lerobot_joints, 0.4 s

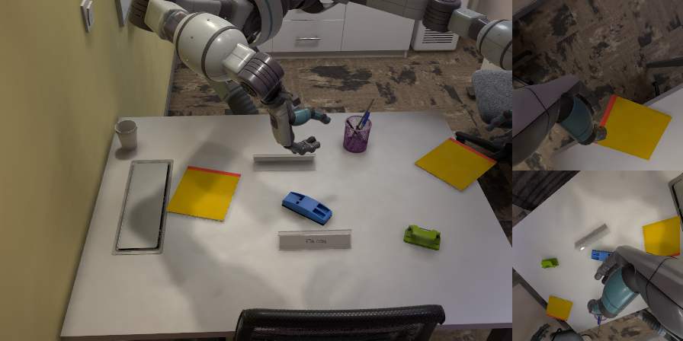R joints 25 114 7 85 143 -78 104, 689 -554 320, 32 86 -40, -13 -38 -92, 49, tips 21 24 153, 30 93 154, 6 93 154. L joints 121 20 -85 40 105 -92 68, 935 108 75, -52 -67 -53, -40 -36 84, 37, tips 22 -29 153, 30 -87 155, 6 -87 154. Torso joints 282. Camera 1317 -1466 1148, -51 55 -66, 73 68 0
{"right_j1.pos": 24.6, "right_j2.pos": 114.2, "right_j3.pos": 6.5, "right_j4.pos": 85.1, "right_j5.pos": 142.5, "right_j6.pos": -77.8, "right_j7.pos": 104.4, "right_grip.pos": 41, "right_thumb_x.pos": 21.3, "right_thumb_y.pos": 23.7, "right_thumb_z.pos": 152.9, "right_index_x.pos": 29.7, "right_index_y.pos": 93.3, "right_index_z.pos": 154.2, "right_middle_x.pos": 5.9, "right_middle_y.pos": 92.9, "right_middle_z.pos": 154.2, "left_j1.pos": 121.1, "left_j2.pos": 20.1, "left_j3.pos": -84.5, "left_j4.pos": 39.6, "left_j5.pos": 105.3, "left_j6.pos": -92.0, "left_j7.pos": 68.0, "left_grip.pos": 31, "left_thumb_x.pos": 21.8, "left_thumb_y.pos": -29.3, "left_thumb_z.pos": 153.3, "left_index_x.pos": 29.6, "left_index_y.pos": -86.7, "left_index_z.pos": 154.7, "left_middle_x.pos": 5.9, "left_middle_y.pos": -86.8, "left_middle_z.pos": 154.3, "t1.pos": 281.8}

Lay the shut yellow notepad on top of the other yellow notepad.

{"right_j1.pos": 24.6, "right_j2.pos": 114.2, "right_j3.pos": 6.5, "right_j4.pos": 85.0, "right_j5.pos": 142.5, "right_j6.pos": -77.8, "right_j7.pos": 104.2, "right_grip.pos": 41, "right_thumb_x.pos": 21.6, "right_thumb_y.pos": 23.0, "right_thumb_z.pos": 152.7, "right_index_x.pos": 29.6, "right_index_y.pos": 93.4, "right_index_z.pos": 154.2, "right_middle_x.pos": 6.1, "right_middle_y.pos": 92.5, "right_middle_z.pos": 154.2, "left_j1.pos": 116.1, "left_j2.pos": 24.0, "left_j3.pos": -79.5, "left_j4.pos": 41.0, "left_j5.pos": 111.2, "left_j6.pos": -89.6, "left_j7.pos": 78.1, "left_grip.pos": 31, "left_thumb_x.pos": 21.7, "left_thumb_y.pos": -30.2, "left_thumb_z.pos": 153.3, "left_index_x.pos": 29.5, "left_index_y.pos": -86.8, "left_index_z.pos": 154.7, "left_middle_x.pos": 5.8, "left_middle_y.pos": -87.2, "left_middle_z.pos": 154.3, "t1.pos": 281.8}
